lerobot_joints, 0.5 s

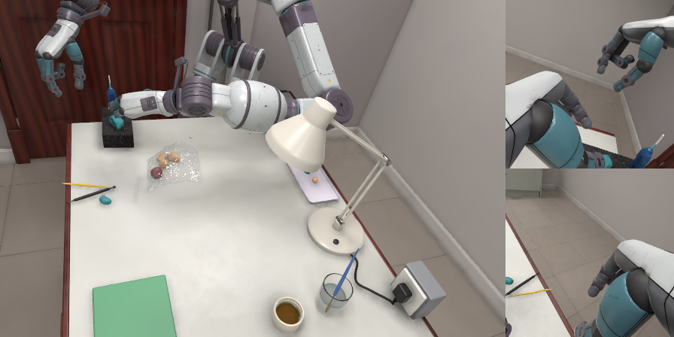R joints 111 53 -97 127 -138 69 -82, 665 -103 212, 6 24 -97, 99 -15 2, 26, tips 21 26 153, 22 90 155, 9 55 92. L joints 51 46 -39 116 84 -48 30, 583 23 163, -35 -72 -60, -90 44 0, 25, tips 22 -27 153, 22 -90 155, 9 -54 92. Torso joints 461. Camera 1312 677 808, -72 -23 -65, -44 88 17
{"right_j1.pos": 110.9, "right_j2.pos": 52.9, "right_j3.pos": -97.1, "right_j4.pos": 126.6, "right_j5.pos": -137.6, "right_j6.pos": 68.9, "right_j7.pos": -82.3, "right_grip.pos": 22, "right_thumb_x.pos": 21.1, "right_thumb_y.pos": 25.7, "right_thumb_z.pos": 153.4, "right_index_x.pos": 22.0, "right_index_y.pos": 90.3, "right_index_z.pos": 154.9, "right_middle_x.pos": 8.7, "right_middle_y.pos": 54.6, "right_middle_z.pos": 92.5, "left_j1.pos": 51.0, "left_j2.pos": 46.3, "left_j3.pos": -38.9, "left_j4.pos": 116.4, "left_j5.pos": 84.4, "left_j6.pos": -48.3, "left_j7.pos": 30.2, "left_grip.pos": 21, "left_thumb_x.pos": 21.6, "left_thumb_y.pos": -26.8, "left_thumb_z.pos": 153.3, "left_index_x.pos": 22.1, "left_index_y.pos": -89.6, "left_index_z.pos": 154.8, "left_middle_x.pos": 9.0, "left_middle_y.pos": -54.2, "left_middle_z.pos": 92.3, "t1.pos": 461.1}

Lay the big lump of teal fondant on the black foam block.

{"right_j1.pos": 110.9, "right_j2.pos": 52.9, "right_j3.pos": -97.1, "right_j4.pos": 126.6, "right_j5.pos": -137.6, "right_j6.pos": 68.9, "right_j7.pos": -82.3, "right_grip.pos": 22, "right_thumb_x.pos": 21.0, "right_thumb_y.pos": 25.7, "right_thumb_z.pos": 153.4, "right_index_x.pos": 21.5, "right_index_y.pos": 90.3, "right_index_z.pos": 154.9, "right_middle_x.pos": 8.6, "right_middle_y.pos": 54.7, "right_middle_z.pos": 92.7, "left_j1.pos": 52.2, "left_j2.pos": 47.2, "left_j3.pos": -37.7, "left_j4.pos": 116.8, "left_j5.pos": 86.3, "left_j6.pos": -49.6, "left_j7.pos": 30.5, "left_grip.pos": 21, "left_thumb_x.pos": 21.5, "left_thumb_y.pos": -27.0, "left_thumb_z.pos": 153.3, "left_index_x.pos": 22.1, "left_index_y.pos": -88.7, "left_index_z.pos": 154.7, "left_middle_x.pos": 9.0, "left_middle_y.pos": -54.3, "left_middle_z.pos": 92.4, "t1.pos": 461.0}
